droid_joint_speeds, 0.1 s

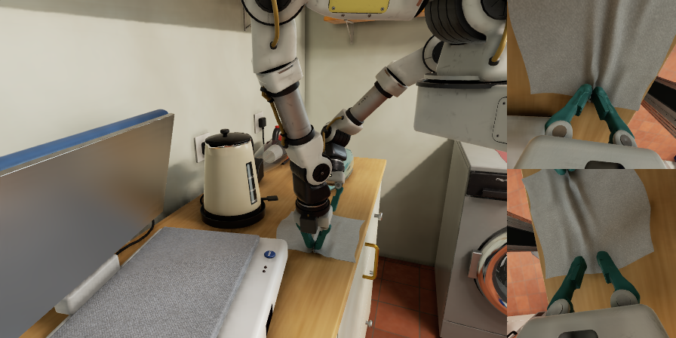R joints -39 96 -3 40 -138 -56 -125, 385 202 35, -38 35 -86, 68 73 0, 17. L joints 69 76 20 122 -148 16 -137, 262 308 20, 14 -13 -98, -68 -73 0, 1. Torso joints 880. Camera -292 627 409, 90 -30 -32, -33 -94 -5

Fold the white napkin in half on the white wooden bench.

[0.00, 0.41, -0.05, -0.59, -0.02, -0.14, 0.13, 0.77, 0.00, 0.00, 0.00, 0.00, 0.00, 0.00, 0.00, 1.00, 0.000]
